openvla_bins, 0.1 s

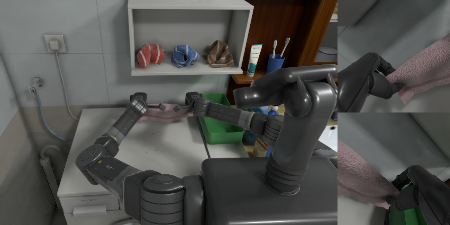R 99 -25 1242, -5 45 89, -13 -89 44, 8, tips 16 31 125, 21 56 126, 4 52 127, -12 47 122, -28 49 109. L -125 -22 1230, -5 45 89, 3 89 -45, 9, tips 16 -31 125, 21 -55 126, 4 -54 126, -13 -48 122, -28 -49 109. Base. Camera 786, 3 -82 -58

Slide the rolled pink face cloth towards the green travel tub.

128 126 136 134 128 128 1 128 128 128 128 128 128 128 128 128 128 128 128 128 128 128 128 126 136 133 128 128 0 128 128 128 128 128 128 128 128 128 128 128 128 128 128 128 128 128 128
